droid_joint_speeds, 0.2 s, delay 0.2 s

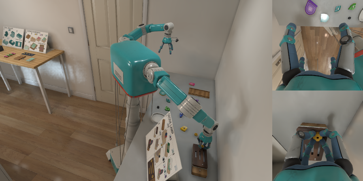R joints -7 89 -38 93 -95 46 -93, 235 -610 64, 0 0 -100, 12 -99 0, 18, tips 0 -16 123, 16 0 123, 0 16 123, -16 0 123. L joints 87 53 -58 104 -78 104 -18, 423 175 438, 0 0 -100, 0 -100 0, 126, tips 0 73 123, 73 0 123, 0 -73 123, -73 0 123. Torso joints 648. Base. Camera -541 -1082 1058, 38 73 -57, 89 -45 2

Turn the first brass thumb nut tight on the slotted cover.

[-0.02, -0.03, 0.04, -0.02, -0.03, 0.02, 1.40, 0.98, 0.000, 0.000, 0.000, 0.000, 0.000, 0.000, 0.000, 0.000, 0.000, 0.000, 0.000, 0.000, 0.00, -0.01, 0.00, -0.01, 0.00, 0.00, 0.00, 0.00, 0.000, 0.000, 0.000, 0.000, 0.000, 0.000, 0.000, 0.000, 0.000, 0.000, 0.000, 0.000, 0.000, 0.000, 0.000, 0.00]
